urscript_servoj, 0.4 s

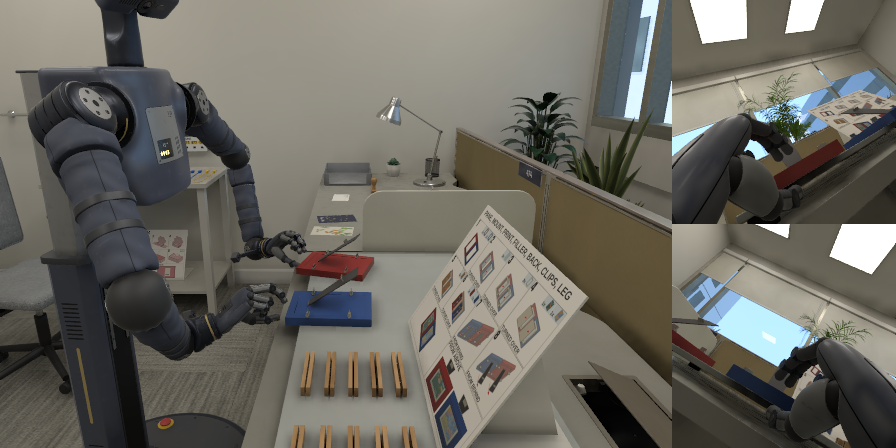R joints 34 28 -123 91 -90 -93 129, 353 -31 45, 84 43 -34, 30 17 94, 30, tips 16 25 124, 23 71 125, 6 70 125, -10 40 65, -21 39 59. L joints 10 62 -86 81 -126 -85 172, 342 288 47, 76 -54 -35, -28 21 -94, 37, tips 15 -22 124, 24 -73 125, 7 -73 126, -10 -40 66, -22 -39 59. Torso joints 726. Base. Camera 600 -990 541, -11 95 -29, 99 11 -1
servoj([0.5907, 0.4949, -2.1397, 1.5830, -1.5770, -1.6183, 2.2531]) # right
rq_move(174) # right
set_thumb([0.016, 0.025, 0.124]) # right
set_index([0.023, 0.071, 0.125]) # right
set_middle([0.006, 0.070, 0.125]) # right
set_ring([-0.010, 0.040, 0.065]) # right
set_little([-0.021, 0.039, 0.059]) # right
servoj([0.1730, 1.0866, -1.5032, 1.4131, -2.1998, -1.4783, 3.0069]) # left
rq_move(157) # left
set_thumb([0.015, -0.022, 0.124]) # left
set_index([0.024, -0.073, 0.125]) # left
set_middle([0.007, -0.073, 0.126]) # left
set_ring([-0.010, -0.040, 0.066]) # left
set_little([-0.022, -0.039, 0.059]) # left
set_torso([0.726])
set_base([0.000, 0.000, 0.0000])

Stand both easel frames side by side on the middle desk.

servoj([0.6103, 0.4705, -2.1112, 1.5504, -1.5484, -1.5806, 2.2739]) # right
rq_move(155) # right
set_thumb([0.015, 0.020, 0.124]) # right
set_index([0.023, 0.073, 0.126]) # right
set_middle([0.006, 0.074, 0.125]) # right
set_ring([-0.010, 0.040, 0.066]) # right
set_little([-0.022, 0.039, 0.060]) # right
servoj([0.2024, 1.0523, -1.4921, 1.4061, -2.1930, -1.4359, 3.0124]) # left
rq_move(154) # left
set_thumb([0.015, -0.020, 0.124]) # left
set_ring([-0.010, -0.040, 0.067]) # left
set_little([-0.021, -0.039, 0.059]) # left
set_base([0.000, 0.000, -0.0002])
